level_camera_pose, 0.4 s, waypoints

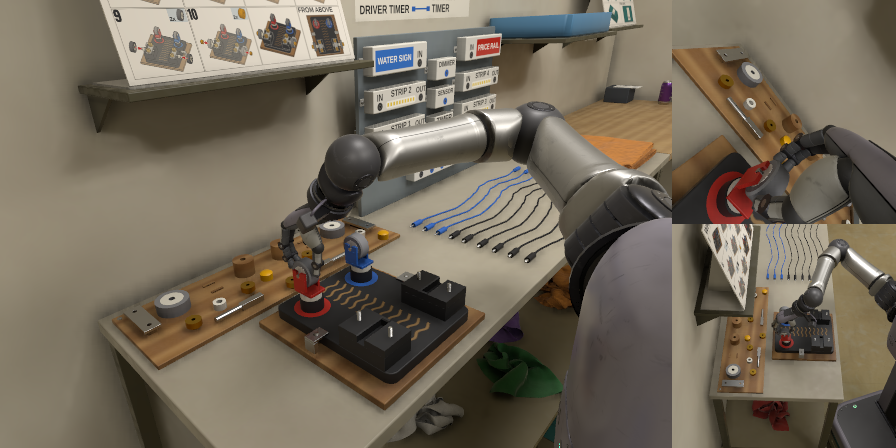R -65 333 607, 1 100 2, -73 -1 69, 35, tips 13 14 104, 19 62 105, 5 62 105, -8 36 47. Base. Camera 426, -2 40 92, 100 5 0
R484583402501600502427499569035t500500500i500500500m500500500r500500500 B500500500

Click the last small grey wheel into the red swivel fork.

R484582402502600501427500569020t501519496i500490499m500492498
